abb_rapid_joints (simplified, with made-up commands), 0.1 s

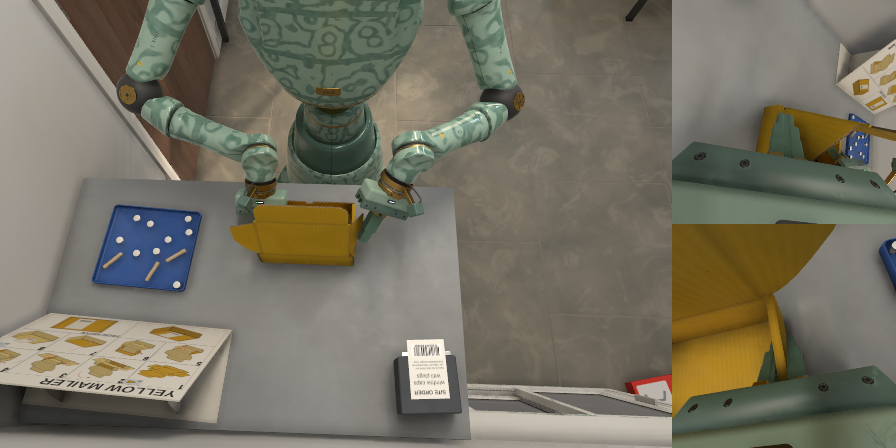R joints 46 35 -80 108 32 -87 105, 477 -133 24, 64 1 -77, 1 -100 0, 9. L joints 28 32 -42 117 49 -77 83, 488 101 113, 58 -39 -71, -1 -88 48, 0. Torso joints 361. Base. Camera 833 68 1029, -37 -3 -93, -6 100 -1
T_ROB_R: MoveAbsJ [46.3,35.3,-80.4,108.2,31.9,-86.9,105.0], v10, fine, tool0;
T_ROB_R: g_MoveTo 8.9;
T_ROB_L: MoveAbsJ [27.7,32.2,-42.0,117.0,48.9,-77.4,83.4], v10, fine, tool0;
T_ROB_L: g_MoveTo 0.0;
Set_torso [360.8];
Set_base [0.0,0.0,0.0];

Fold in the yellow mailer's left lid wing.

T_ROB_R: MoveAbsJ [45.6,34.6,-80.4,107.2,30.4,-87.4,106.6], v40, fine, tool0;
T_ROB_R: g_MoveTo 0.0;
T_ROB_L: MoveAbsJ [27.1,27.5,-45.4,119.1,38.9,-86.7,88.2], v200, fine, tool0;
